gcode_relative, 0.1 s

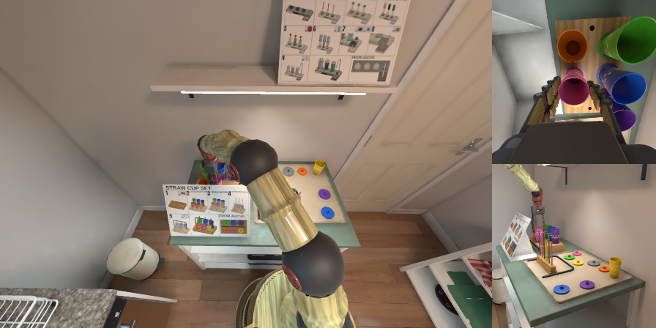R 612 370 150, 0 -1 -100, 100 -4 0, 58. Base. Camera 58 197 915, 67 0 -75, 1 -100 0

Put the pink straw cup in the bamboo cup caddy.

G91 G1 X0.2 Y0.3 Z-6.3 A0.0 B0.0 C0.0 S50.2
